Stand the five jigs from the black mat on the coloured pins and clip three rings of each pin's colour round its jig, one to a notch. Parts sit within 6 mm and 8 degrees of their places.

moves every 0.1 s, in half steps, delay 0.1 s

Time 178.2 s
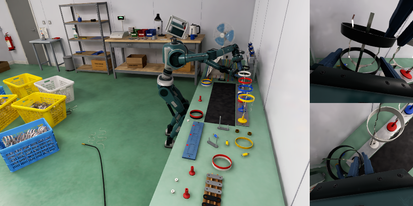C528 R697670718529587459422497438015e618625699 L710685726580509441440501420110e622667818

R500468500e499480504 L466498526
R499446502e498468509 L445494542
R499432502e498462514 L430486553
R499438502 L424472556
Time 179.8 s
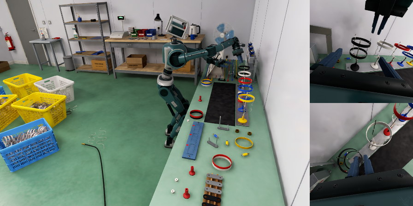C528 R695654719530587460424497435020e617617700 L680667749580509441440501420110e623658855

R435474525500466500500
R425472528502462501500
R425472528502460501500e466480441
R425470528502460501500e467484447
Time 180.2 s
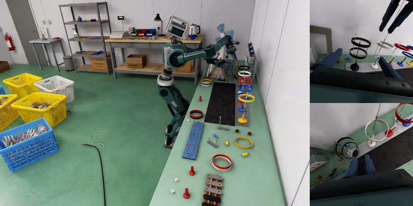C528 R681648724539587469442497418022e612614687 L680667749580509441440501420110e623658855

R424472529502460501500e470488455
R425472528502462501500e472490459
R425472528502462501500
R424472529502460501500
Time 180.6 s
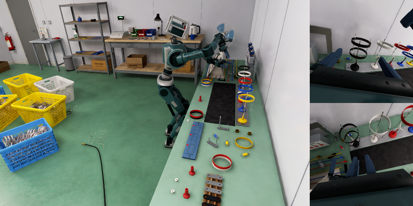C528 R666642730546587482467498406022e605611677 L680667749580509441440501420110e623658855

R423472531499460502500
R423472531499460502500
R423472531502460501500
R424472529502462501500e476490479
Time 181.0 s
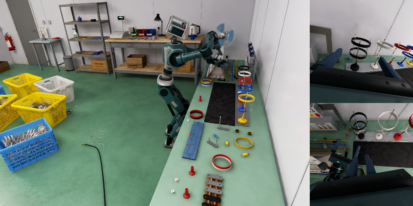C528 R650636736550587496495498400022e600610671 L680667749580509441440501420110e623658855

R425476528502462501500e478488483
R435492525502462501500
R446514522502464501500
R464546514500468503500
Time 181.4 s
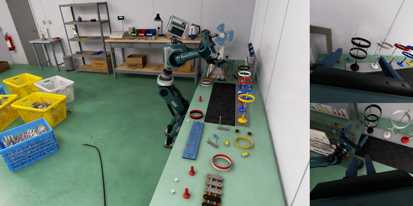C528 R635633742549587510523499403022e595609667 L680667749580509441440501420110e623658855

R479574508500472500500
R493596505500474500500
R499608502502474501500
R503616500502474501500e484564473
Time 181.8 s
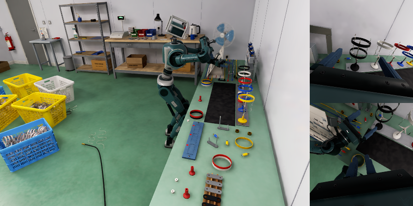C528 R631649743545587520542499409022e594617662 L680667749580509441440501420110e623658855

R501614498500476500500
R500612500500476500500
R500612500500476500500
R501614498502476501500
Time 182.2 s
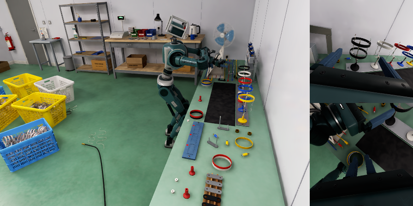C528 R631673743541587528558499418022e591631656 L680667749580509441440501420110e623658855

R501608498502476501500
R500588500500480500500e487534491
R500564500501486498500
R501532498
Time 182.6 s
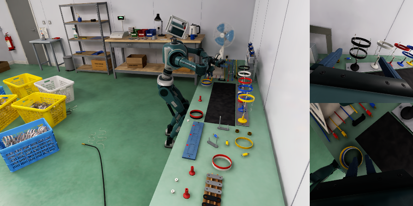C528 R631694743536587535570500428022e587642654 L680667748580509441440501420110e623658855

R500512497500498500500
R500500500
hold
hold
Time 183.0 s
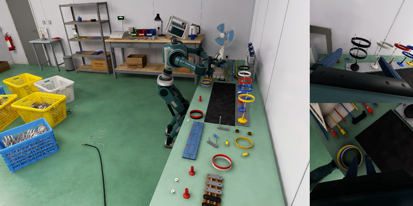C528 R631696743535587536571500430022e586644653 L680667749580509441440501420110e623658855

R500500500
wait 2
R502514504
R505528510
R508542512
R509548514
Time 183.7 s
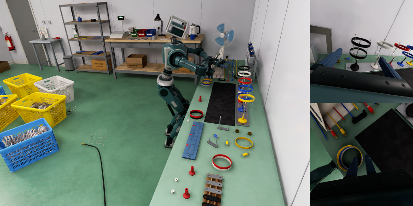C528 R632699744535587536571500430022e587645654 L680667748580509441440501420110e623658855

R509548514
R509542511
R506532508
R505520504
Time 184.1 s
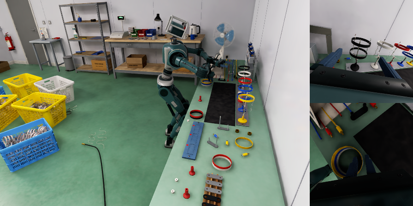C528 R634709747535587535571500430022e590650657 L680667749580509441440501420110e623658855

R502510501
hold
R500500500
R500498500500500500478
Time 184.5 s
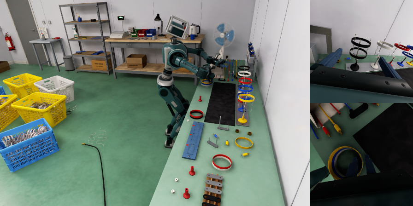C528 R634712747535587536571500430022e591652658 L680667748580509441440501420110e623658855

hold
R500500500
hold
hold
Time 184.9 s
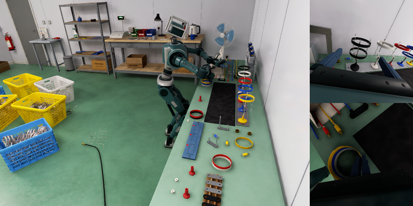C528 R634711747535587536571500430005e591652658 L680667748580509441440501420110e623658855

hold
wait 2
R500486500
R499468502
R493444502
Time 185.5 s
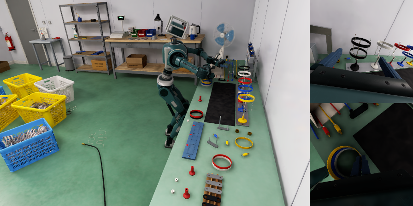C528 R634711747535587536571500430004e591652658 L680667748580509441440501420110e623658855

R486424504e501462493
R476408506500502500500e504450495
R468400509
R464394511500502500500
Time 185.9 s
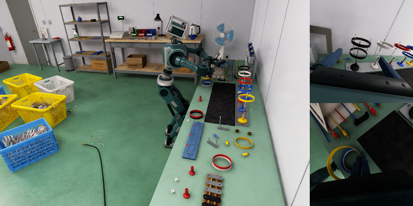C528 R632696748536586536571500429004e591644657 L680667749580509441440501420110e623658855

R464394511 L497500500
R464394511500502500500 L485498508500502500500
R464394511 L466498518500506500500
R463394512500502500500e507434514 L440498529498512499500
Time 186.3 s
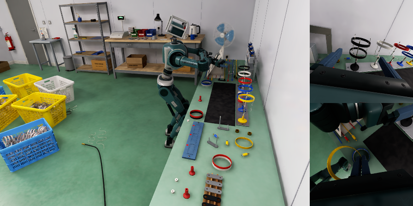C528 R624674750536586535570500428004e592634657 L679667749580509440440501420110e623658856

R468400512500504500500e507434517 L423498536498516499500e474498563
R479410508500508500500e505442518 L431498533499514502500
R493426505500514500500e507452519 L452496522499510502500
R515454498500522500500e508466518 L475500510
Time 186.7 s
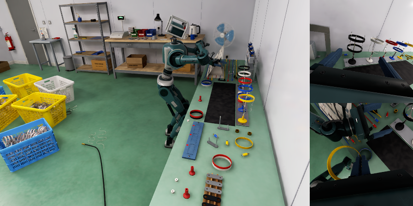C528 R618652752538586534567500426004e594620660 L665666756574508433433500426110e619658867

R534476492500530500500e510476519
R549490490500536500500
R553496488500538500500
R554500487498538499500
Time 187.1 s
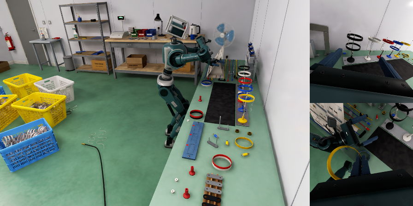C528 R623646751543587525551500414004e596615664 L662666757573509432431500427110e617658869

R556500485498538499500
R556500485498538499500
R554500487500540500500
R552500487500540500500
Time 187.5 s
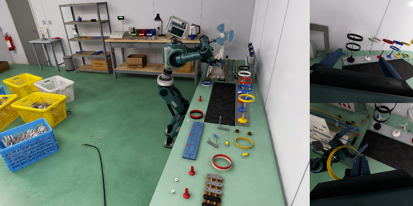C528 R635646748548587512526499403004e599613669 L662666757573509432431500427110e617658869

R553500485498540499500
R553498485498538499500
R552500487498538499500e516486530
R552500487498538499500e516484533
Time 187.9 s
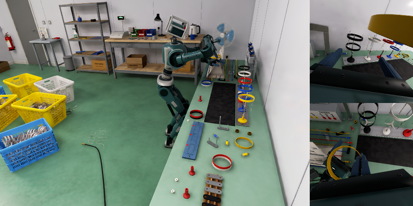C528 R646646745550587497497498400004e603611675 L662666757573509432431500427110e617658869

R552500487498538499500
R553500485500538500500
R557502484500536500500
R567508481498530499500
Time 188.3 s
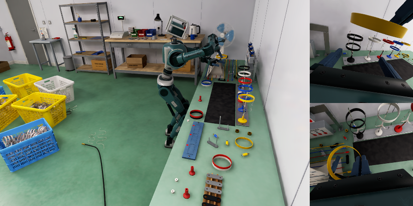C528 R657646742547587483470497405004e607609682 L662666757573509432431500427110e617658869

R577514479498522499500
R588520476500514500500
R595524474501508498500e517516526
R582522476501504498500
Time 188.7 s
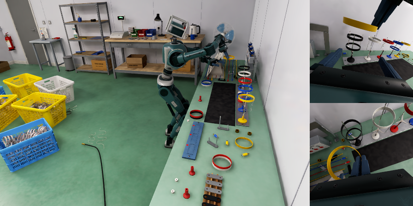C528 R672648738543587474453497412004e611611688 L662666757573509432432500427110e617658869

R560514483498502499500
R532508491
hold
R501500498501500498500
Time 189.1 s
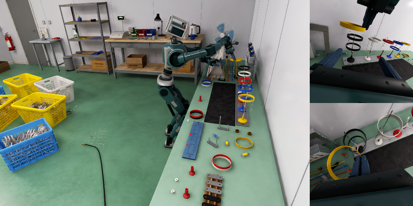C528 R686652734542587473451496413004e614614693 L662666757573509432431500427110e617658869

R500498500
hold
B500499500
B499497500
